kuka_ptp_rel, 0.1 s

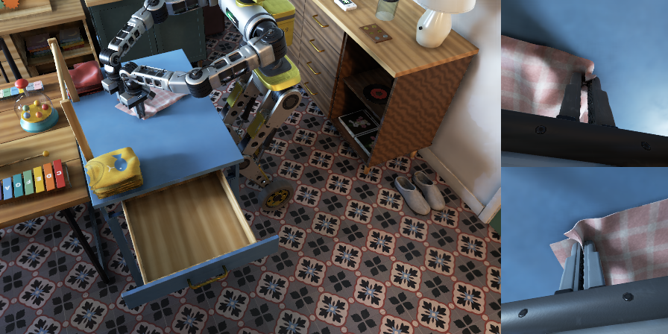R joints 83 9 -102 45 -82 75 102, 581 -91 795, -1 5 -100, -92 -38 -1, 2. L joints 76 5 -86 55 77 -84 -17, 537 20 794, 0 0 -100, 92 38 0, 10. Torso joints 354. Base. Camera 680 1362 1949, -28 -59 -76, -90 43 0

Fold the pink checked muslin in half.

R: PTP_REL {A1 0.05, A2 -1.26, A3 0.04, A4 -2.27, A5 0.16, A6 0.81, A7 -0.95}
R: GRIP(22.4)
L: PTP_REL {A1 0.01, A2 -0.01, A3 -0.01, A4 0.05, A5 -0.01, A6 -0.02, A7 0.06}
L: GRIP(5.1)
